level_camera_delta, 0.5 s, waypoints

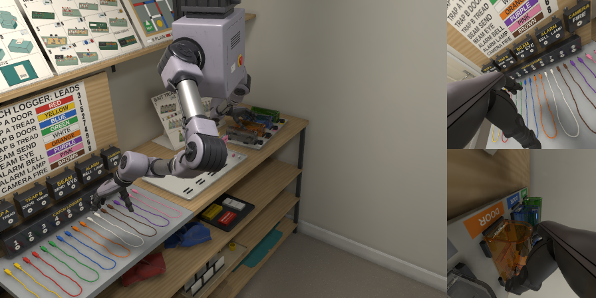R 118 1005 2080, 68 64 -36, 47 1 88, 78, tips 15 0 124, 25 93 126, 5 94 125, -15 93 122, -38 93 108. L -393 856 1149, 0 100 0, 96 0 -29, 96, tips 15 12 123, 26 -105 124, 5 -106 125, -16 -106 122, -40 -102 103. Base. Camera 1060, -1 49 87, 100 2 0

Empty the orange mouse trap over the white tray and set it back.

R500506500501500500498t500503500i500500500m500498500r500498500l500499501 L500500500 B500500500
